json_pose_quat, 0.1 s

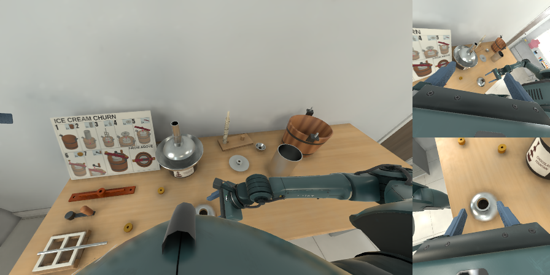R 283 -51 886, 8 61 -79, 99 -13 0, 68. L 351 329 1273, 45 -76 -46, -68 -63 38, 110. Base. Head -8 44. Camera 111 -11 1415, 71 -10 -69, -14 -99 0
{"right": {"position": [0.283, -0.051, 0.886], "rotation": [0.213, -0.710, -0.625, -0.245], "gripper": 0.068}, "left": {"position": [0.351, 0.329, 1.273], "rotation": [0.351, 0.818, -0.249, 0.382], "gripper": 0.110}, "base": [0.000, 0.000, 0.000], "head": [-0.135, 0.766]}

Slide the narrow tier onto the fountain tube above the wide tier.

{"right": {"position": [0.285, -0.046, 0.878]}}
